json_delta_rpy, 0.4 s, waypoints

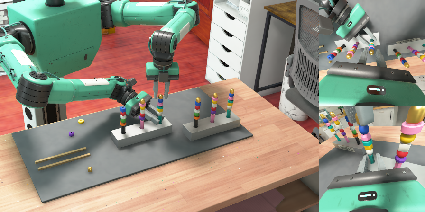R 634 32 63, 92 22 -31, 23 -97 0, 27. L 637 35 167, -1 0 -100, 61 79 0, 25. Camera 1613 -985 1035, -58 60 -54, 70 71 4

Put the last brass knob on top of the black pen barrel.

{"right": {"position": {"x": -56.6, "y": -17.8, "z": 19.8}, "rotation": {"roll": -0.1, "pitch": 0.6, "yaw": 0.1}, "grip": 0.29}, "left": {"position": {"x": -13.9, "y": 25.0, "z": 27.2}, "rotation": {"roll": 0.0, "pitch": 0.0, "yaw": 8.2}, "grip": 0.33}}
